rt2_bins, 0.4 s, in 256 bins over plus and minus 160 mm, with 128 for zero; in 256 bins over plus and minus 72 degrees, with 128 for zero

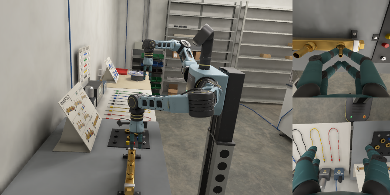R 363 -306 300, 0 0 -100, 0 100 0, 112, tips 19 -66 131, 19 66 131, -19 66 131, -19 -66 131. L 406 311 95, -2 3 -100, 3 -100 -3, 6, tips 19 10 131, 19 -12 131, -19 -5 131, -19 7 131. Base. Camera 396 1271 639, -2 -95 -30, -100 0 7

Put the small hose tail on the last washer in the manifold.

0 128 128 128 128 128 128 0 128 128 128 128 128 128 128 128 128 128 128 128 128 128 128 128 128 128 211 128 133 128 128 121 128 128 120 128 128 136 128 128 128 128
